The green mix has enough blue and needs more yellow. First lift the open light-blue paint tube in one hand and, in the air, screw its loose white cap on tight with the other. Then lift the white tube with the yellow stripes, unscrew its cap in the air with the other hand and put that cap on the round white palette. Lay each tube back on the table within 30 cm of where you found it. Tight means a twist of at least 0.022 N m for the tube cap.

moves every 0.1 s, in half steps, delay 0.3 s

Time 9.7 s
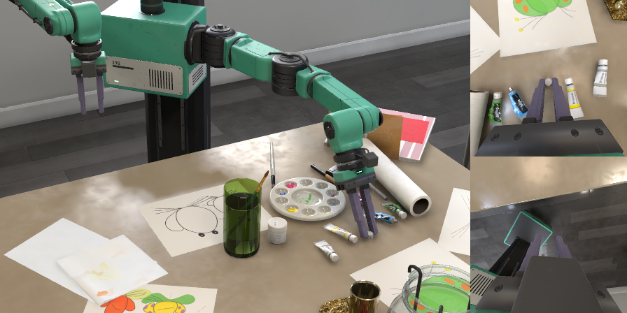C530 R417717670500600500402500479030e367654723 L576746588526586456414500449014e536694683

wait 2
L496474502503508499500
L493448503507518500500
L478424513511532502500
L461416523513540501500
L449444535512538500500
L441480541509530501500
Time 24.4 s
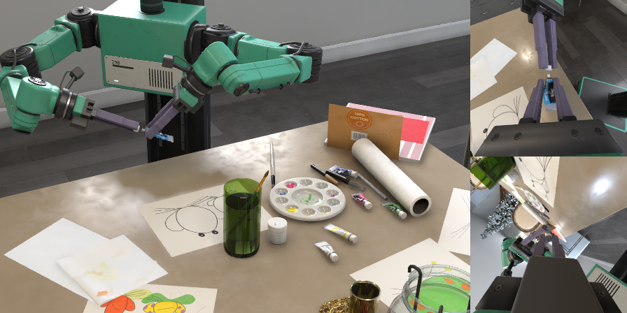C530 R448712642592538509468561573014e367702704 L454715642432573493490500600020e545692693

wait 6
R501498503
R502500504
R502500504
R503500502
R505500503
R505500503
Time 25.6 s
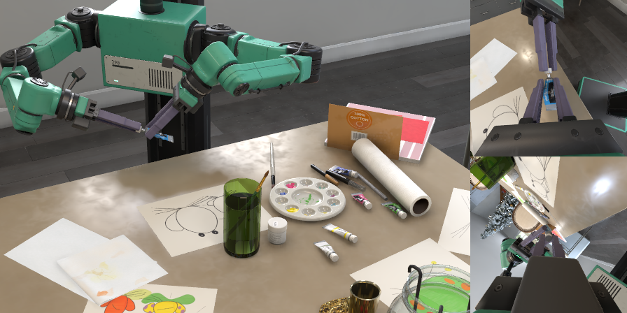C530 R449712642592538509468561573014e368702704 L454715642432573493490500600020e545692693

R504500505
R501500503
hold
hold
R501498503540516503500
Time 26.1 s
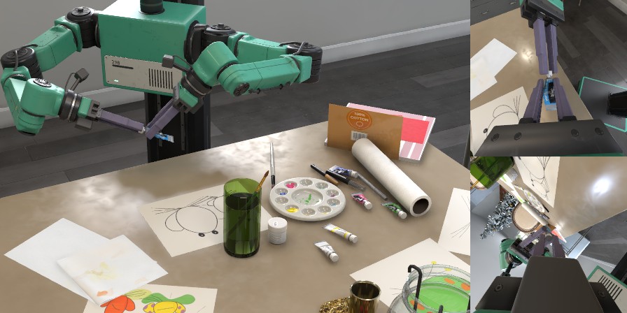C530 R451713642592538509468561573014e368703703 L454715642432573493491500600020e545692693

R501498503582532507500
R501498503596540511500
R501500503596540511500
R501500503597540509500e497482498
R501500503597540509500
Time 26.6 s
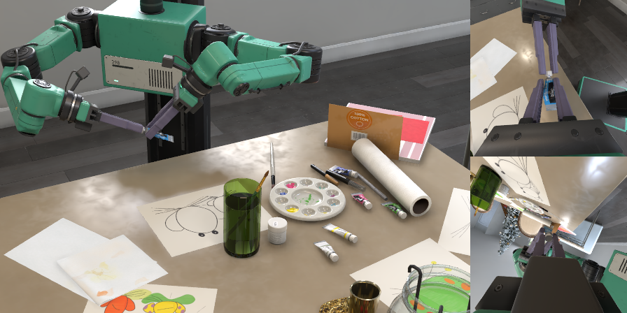C530 R451713642592537510480526594014e368702703 L454715642433574493491500600020e545692693

R501498503596540511500
R500498504596538511500
R500500504595538508500
R501500503596540511500
R501500503596540511500
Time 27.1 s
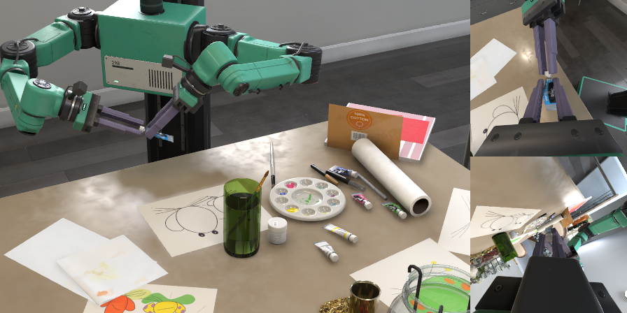C530 R451713642592537509517439577014e367697704 L454715642432573494491500600020e545692693

R501498505596538511500e499476502
R501498505597538509500
R500498504597538509500
R500498504596538511500
R500498504596538511500
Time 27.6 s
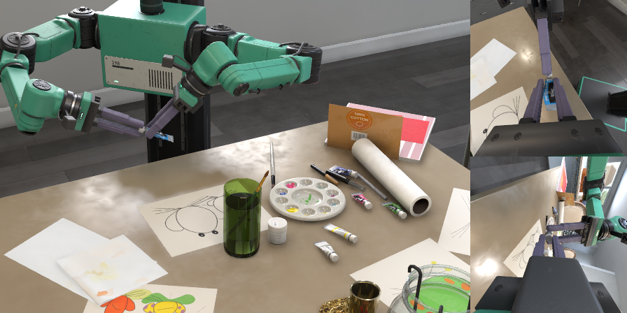C530 R451713642592537509538408489014e366693704 L454715642432573494491500600020e545692693

R501498505597540509500
R501498505597540509500e504474500
R500496504597538509500
R500496504596538511500
R502498504596538511500
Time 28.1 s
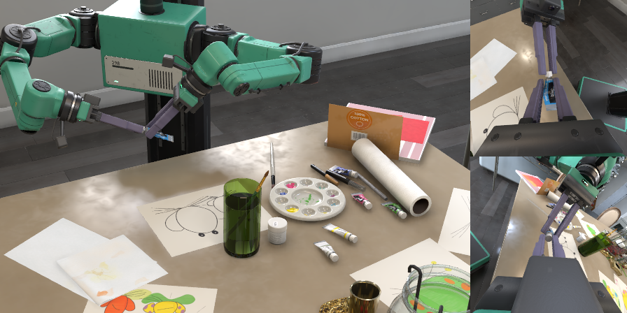C530 R451713642592537509524462411014e367688704 L454715642432573494491500600020e545692693

R501496503597540509500
R500496504595540508500
R500496504595540508500e501498498
R501498503597538509500
R499498502590536509500
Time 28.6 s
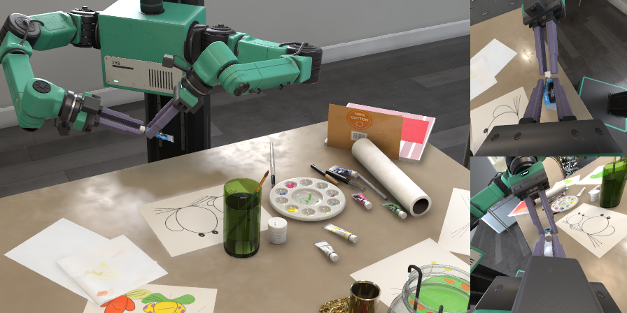C530 R451713642592538509488551415014e368681705 L454715642432573493491500600020e545692693

R499498502555524505500
hold
hold
R499498502500500500500
hold
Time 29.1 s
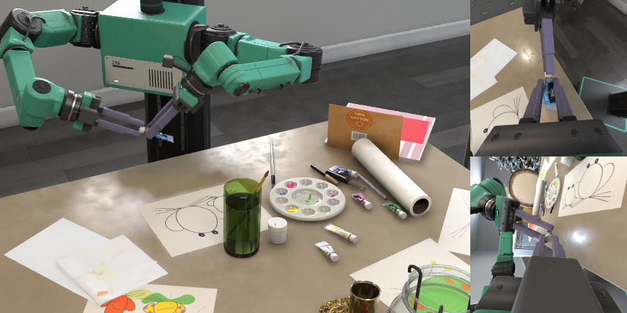C530 R451713642592537509466590474014e369679705 L454715642432573493490500600020e545692693

hold
R499498502498500499510
R499498502498500499508
hold
hold
R500498504494498499500
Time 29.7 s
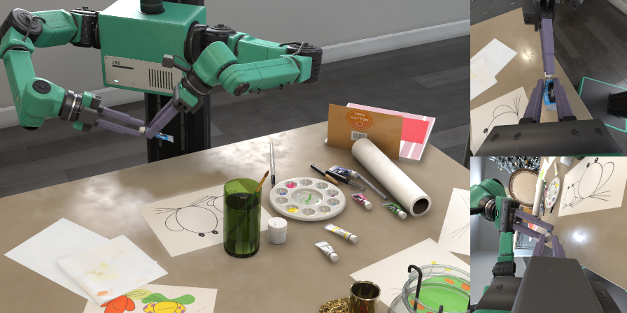C530 R451713642592538509466590474014e369679705 L454715642432573493490500600020e545692693

R498498503458484496500
R498500503421468492500
R499498502406462490500
R499498502401460490500
R499498502401460490500
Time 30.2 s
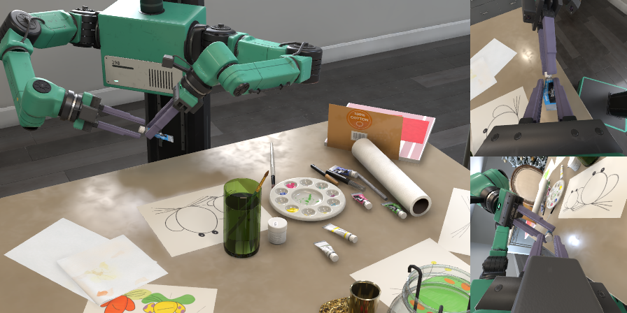C530 R451713642592538509471583452022e368680705 L454715642432573493490500600020e545692693

R498498503401460490500
R498498503401460490500
R499498502401460490500
R499498502401460490500
R499498502401460490500
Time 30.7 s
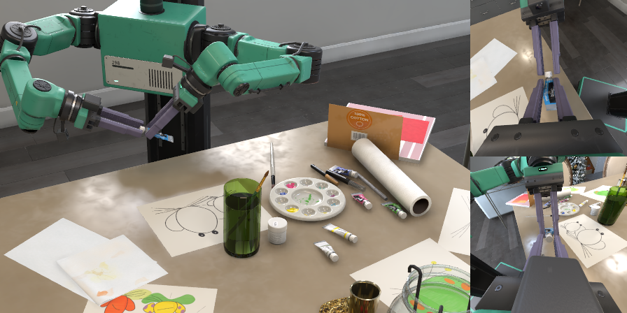C530 R451713642592537509506509401022e367687705 L454715642432573493490500600020e545692693

R499498502402460488500
R500498504402460488500
R501498503401462490500e498512499
R499498502401462490500
R498498503401460490500
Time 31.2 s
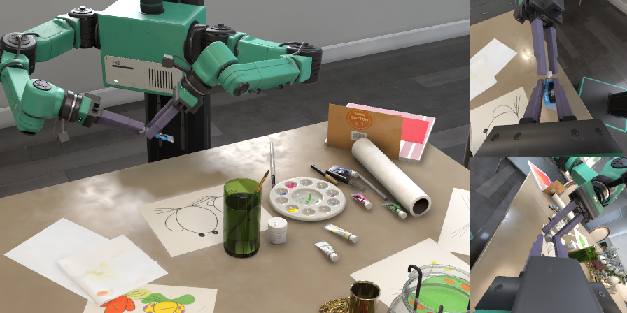C530 R451713642592537510536426443022e367693704 L454715642432573493490500600020e545692693

R498498503401460490500
R498498503401460490500
R501498503401460490500
R501498503403460491500
R500498504403460491500
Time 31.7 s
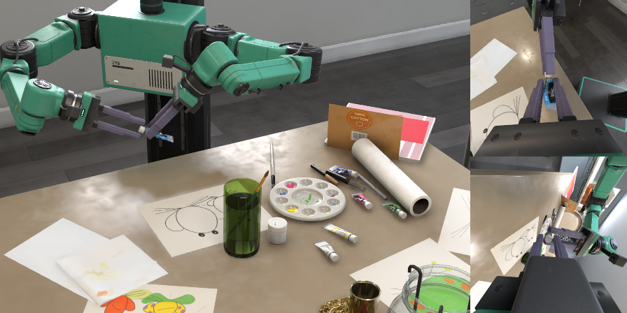C530 R451713642592537509531414540022e367697704 L454715642432573493490500600020e545692693

R498498503402460488500
R498500503402460488500e504508498
R499498502401460490500
R499498502401460490500
R500498504401460490500
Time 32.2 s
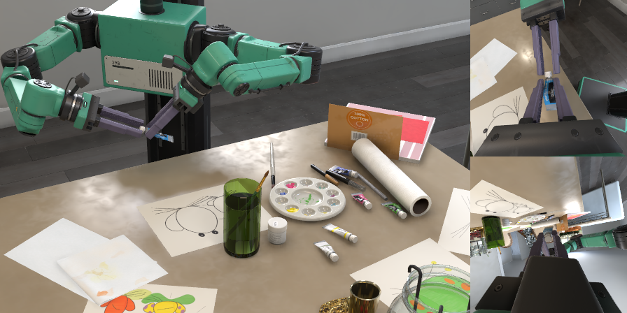C530 R451713642592537509497483598022e368702703 L454715642432573493490500600020e545692693

R500498504407462492497
R498498503443476494500
R499498502480492498497
hold
R498498503500500500497
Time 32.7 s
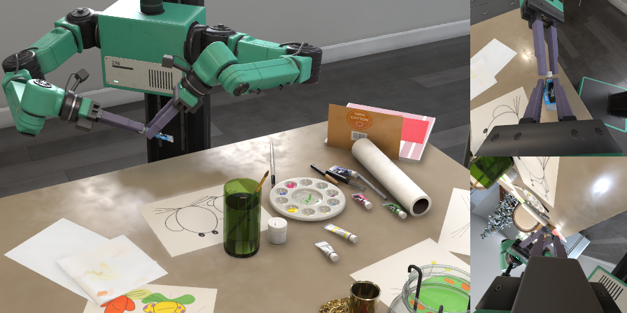C530 R451713642592537509467564569019e369705703 L454715642432573493490500600020e545692693

R498498503
R498498503500500500497
L499498502
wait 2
R501498503542518504500
R501498503584534508500
R500498504597538509500
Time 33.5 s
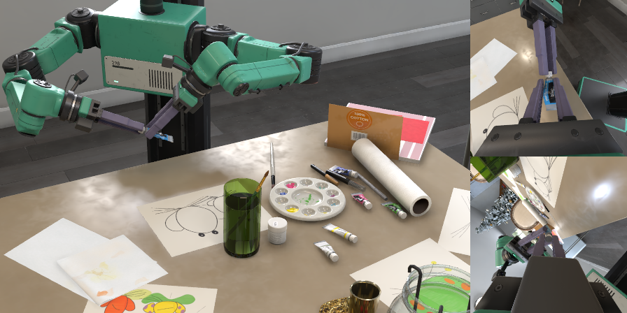C530 R451713642592537509466567566015e370705703 L453715642432573493490500600020e545692693

R498498503599540510500
R498498503599540510500
R500498504599540510500e496482500
R500498504599540510500
R500498504597540509500
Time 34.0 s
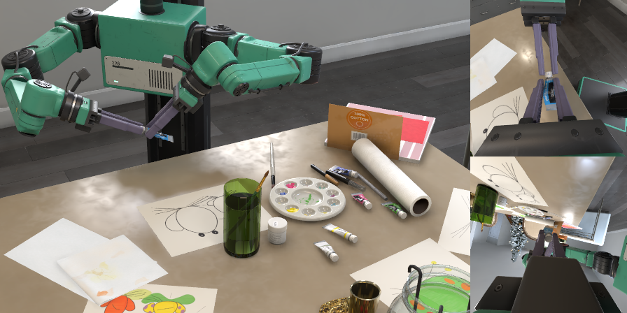C530 R451713642592537509488506599015e369703703 L453715642432573493491500600020e545692693

R500498504597540509500
R500498504599538510500
R500498504599538510500
R500498504599540510500
R500498504599540510500e497478501
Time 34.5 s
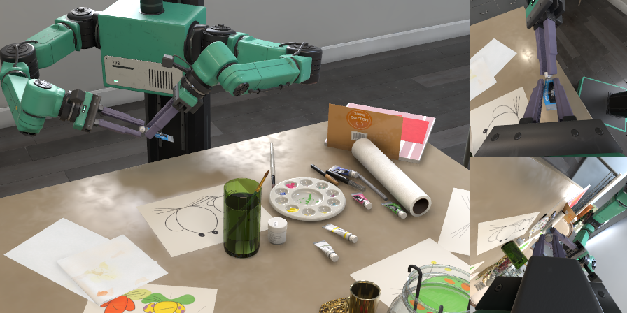C530 R451713642592537509525424560015e367699704 L453715642432573494491500600020e545692693

R500498504597538509500
R500498504597538509500
R500498504599540510500
R500496504599540510500
R500498504599540510500
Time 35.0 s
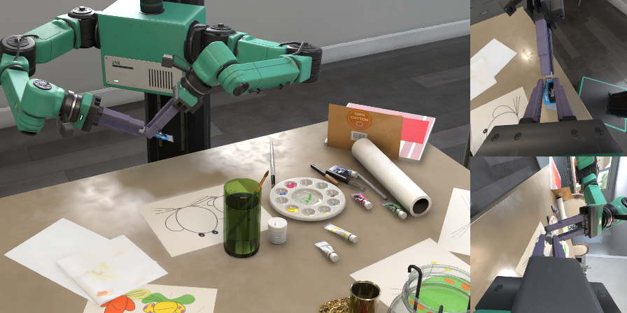C530 R451713642592537509538415464015e367694704 L453715642432573494491500600020e545692693

R500498504599538510500e504478500
R501498503597538509500
R501498503597540509500
R500498504599540510500
R500498504599538510500
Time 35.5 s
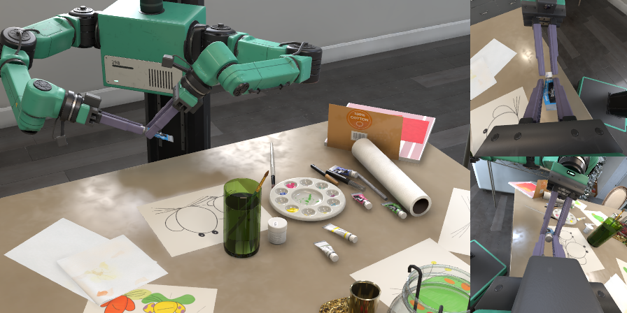C530 R451713642592537509515487402015e366689704 L453715642432573494491500600020e545692693

R500498504599538510500e512474500
R501498503599540510500
R500498504592538510500
R500498504557522506500
hold
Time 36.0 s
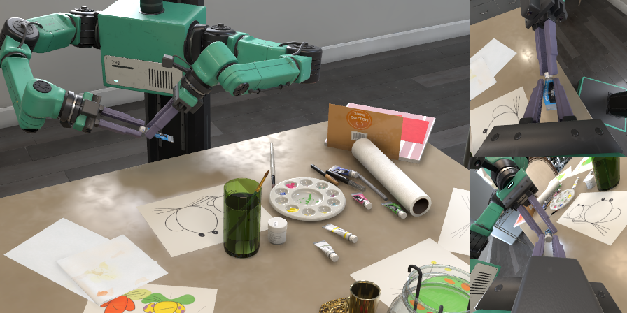C530 R451713642592537509478571433015e368683705 L453715642432573494491500600020e545692693

R499498502503500499500
hold
hold
hold
hold
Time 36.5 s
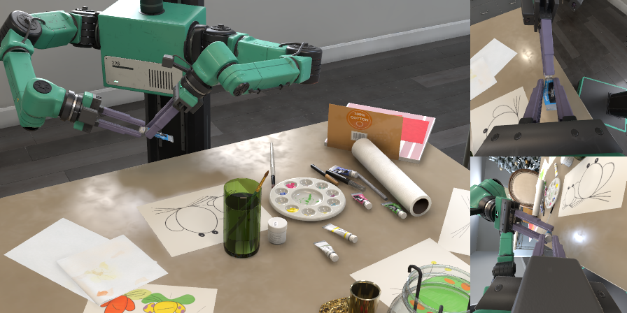C530 R451713642592537509466590474015e369680705 L454715642432573493490500600020e545692693

R500498504
hold
hold
R500498504500500500513
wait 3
R490494501
R474488501
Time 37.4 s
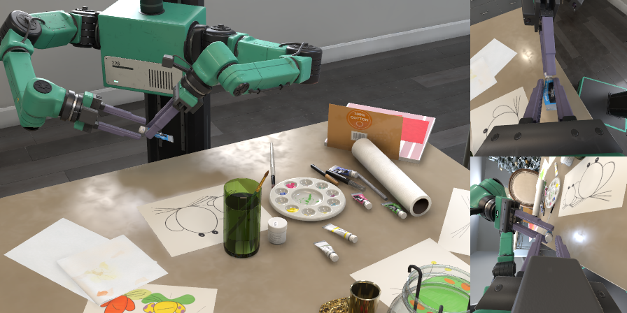C530 R451713642592537509466590474028e369680705 L454715642432573493490500600020e545692693

R462484498 L510502503504496498500
R462484498 L527510505509488493500
R472488500 L553518501516476489500
R487492502 L579520496522464483500
L597520485526456480500
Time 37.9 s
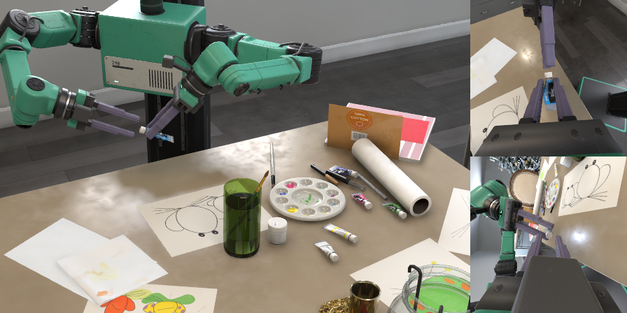C530 R446711642592537509466590474028e367679706 L454715642433574493489499599020e545692694

L603516475526452480500
L604512469524450479500
L605510467522448478500
L608508467519446479500
L608508467517444480500
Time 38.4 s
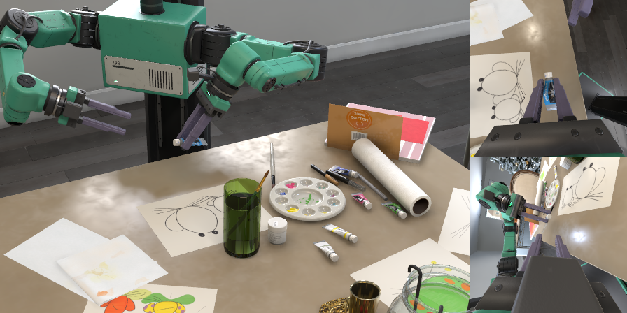C530 R443709641592537509466590474028e367679706 L476721639447584488455484588020e549693700

R500498504 L608508467514444480500
L608508467511444481500
L607508468508442482500
L607508468506442482500
L608506467503442483500
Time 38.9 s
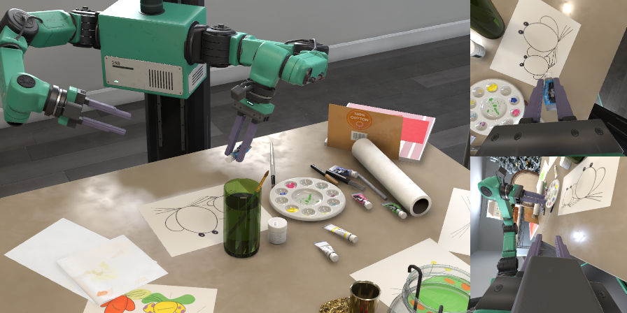C530 R443709641592537509466590474028e366679707 L506724629470594483416482551020e549693701

L608506467501442482500
L608506467497442482500e490490485
L608506467494442483500e490488485
L608504467491442483500e487488483
L607506468489442484500e485488477
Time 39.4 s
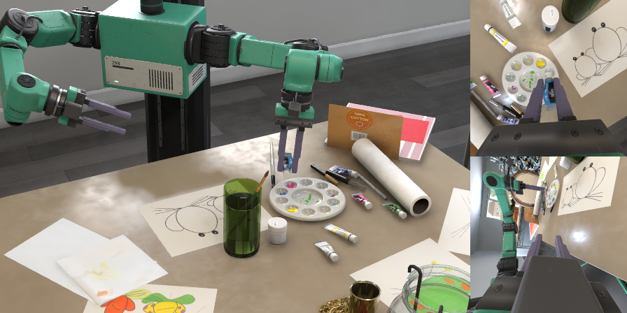C530 R443709641592537509466590474028e366679707 L536726619494598480400493498020e548692699

L608504467486442485500
L608502467484442484500
L604504469481444484500
L597506469479448485500
L578518474480460486500
